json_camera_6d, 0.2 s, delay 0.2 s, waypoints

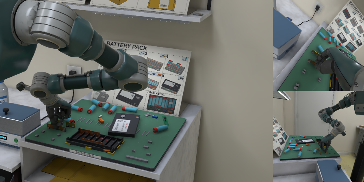R -307 130 1484, -4 94 34, 35 -30 88, 0, tips 15 42 124, 23 54 125, 6 54 125, -9 40 63, -21 39 57. Base. Camera 677, 4 -94 -34
{"arm": {"position": [-0.307, 0.130, 1.484], "rotation": [-0.934, -0.159, 0.319, 0.354, -0.304, 0.884], "gripper": 0.000, "thumb": [0.015, 0.042, 0.124], "index": [0.023, 0.054, 0.125], "middle": [0.006, 0.054, 0.125], "ring": [-0.009, 0.040, 0.063], "little": [-0.021, 0.039, 0.057]}, "base": [0.000, 0.000, 0.000]}

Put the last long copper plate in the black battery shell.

{"arm": {"position": [-0.295, 0.102, 1.474], "rotation": [-0.931, -0.160, 0.328, 0.362, -0.303, 0.881], "gripper": 0.000, "thumb": [0.017, 0.057, 0.117], "index": [0.022, 0.045, 0.122], "middle": [0.006, 0.045, 0.121], "ring": [-0.009, 0.040, 0.060], "little": [-0.020, 0.039, 0.055]}, "base": [0.000, 0.000, 0.000]}
